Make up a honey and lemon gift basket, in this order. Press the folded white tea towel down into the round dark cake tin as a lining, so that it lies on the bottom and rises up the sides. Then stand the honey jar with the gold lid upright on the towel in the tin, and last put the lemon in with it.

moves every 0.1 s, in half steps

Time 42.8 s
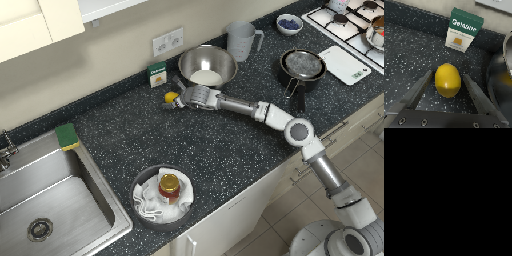C553 R493761480459572556573488568080e595712406

R502500500500500498493
hold
R500500500500500500493
R500500500500500500493
R500500500500500500493
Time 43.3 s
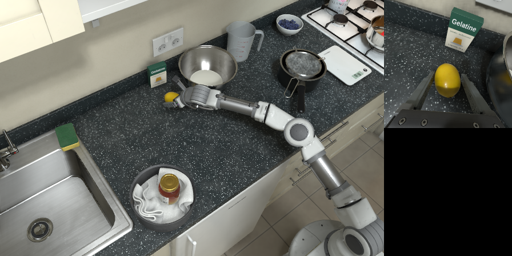C553 R493761480460572556573488568066e595712406

R500500500500500500493
R500500500500500500493
R500500500500500500493
hold
R500500500500500500493
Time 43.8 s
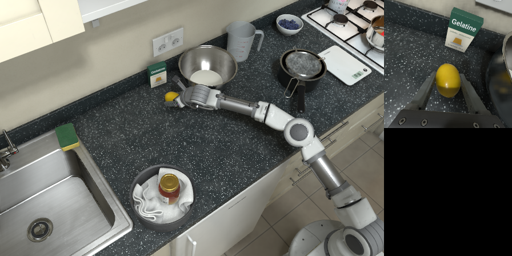C553 R493761480460572556573488568055e595712406

hold
R500500500500500500493
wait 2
R500478500
R500452498
R503428494
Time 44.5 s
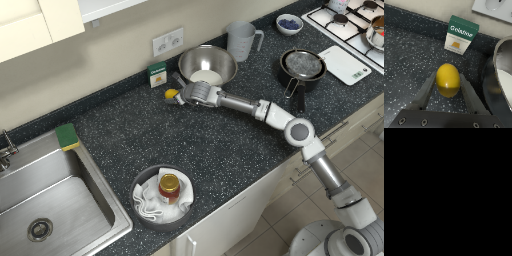C553 R493755480460572556573488568054e594711405

R509418491
R515412489
R515412487
R511430487
R507452491
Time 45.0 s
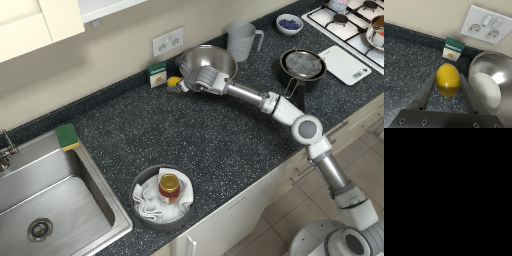C553 R496735477460572556573488568054e596702402

R506476495
hold
hold
hold
hold
R503496470496506500500
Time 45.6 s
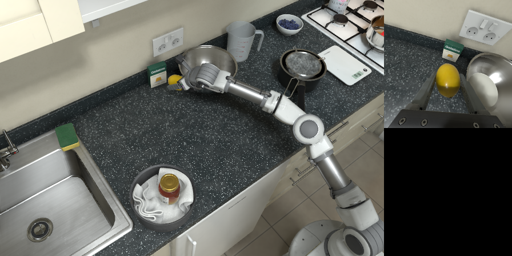C553 R497733477460572556573488567054e596701401

R506490433490512499500
R508482397486516497500
R511482378482518496500
R513480366479520494500
R513480362477522494500
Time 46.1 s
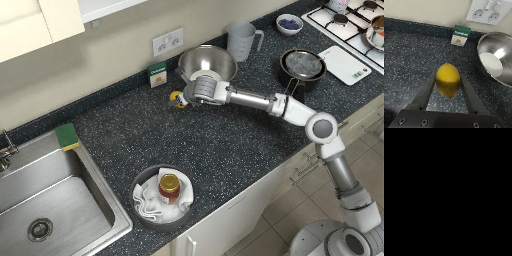C553 R499729449470581551582495557054e600689394

R511480360477522494500e492466463
R511478358477522494500
R511480360477522494500
R509482359477522494500
R505484361477522494500
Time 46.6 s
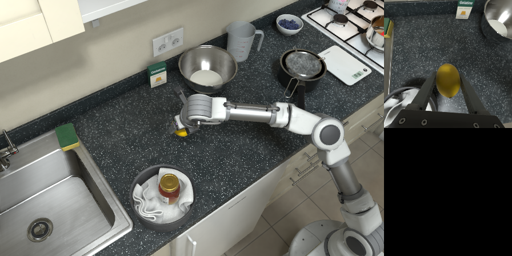C553 R502725414482590539591500540054e598681384

R503488359475524494500
R497490358475524494500
R492494356473526494500
R488498356473526494500
R487502359473526494500
